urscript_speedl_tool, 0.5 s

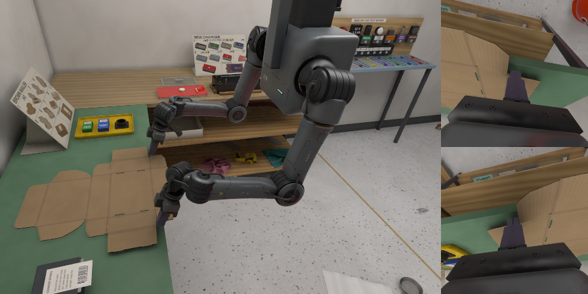R -273 777 1081, -33 94 -8, 25 0 -97, 0. L -164 776 673, -33 94 -9, 26 0 -97, 0. Base. Camera 1632, 3 56 83, 100 -5 0

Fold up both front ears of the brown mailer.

speedl(in_tool([0.003, 0.020, 0.001, 0.00, 0.00, 0.00]), a=5) # right
rq_move(241) # right
speedl(in_tool([0.002, -0.018, 0.001, 0.00, 0.00, 0.00]), a=5) # left
rq_move(255) # left
set_base([0.000, 0.000, 0.000])
